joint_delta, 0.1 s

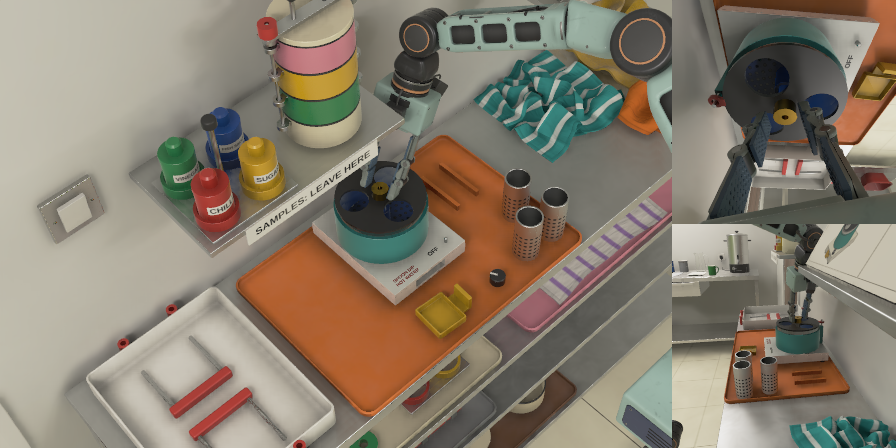R joints 27 63 52 68 -24 63 -94, 652 100 168, -1 40 -92, -95 -29 -11, 40. Torso joints 421. Base. Camera -203 831 1474, 50 -37 -78, -66 -75 -7

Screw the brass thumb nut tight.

R434572520333463666285500 B500500500
